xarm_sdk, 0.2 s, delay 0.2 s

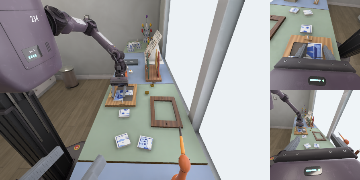R 364 -301 249, 33 94 -7, 91 -29 29, 110. L 341 203 36, 0 -82 -57, -100 1 0, 61. Base. Camera 494 -423 482, -6 84 -54, 100 5 -4
right.set_servo_cartesian([363.9, -301.2, 248.7, 103.6, -72.9, 147.9])
right.set_gripper_position(850)
left.set_servo_cartesian([341.5, 202.7, 36.1, -179.8, -55.3, -90.4])
left.set_gripper_position(468)
base.move(0.0, 0.0, 0.0)

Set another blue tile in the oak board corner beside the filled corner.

right.set_servo_cartesian([363.8, -301.1, 248.7, 103.5, -72.8, 148.0])
left.set_servo_cartesian([341.4, 202.7, 43.6, -179.9, -55.3, -90.3])
left.set_gripper_position(530)
base.move(-0.2, 0.2, 0.0)
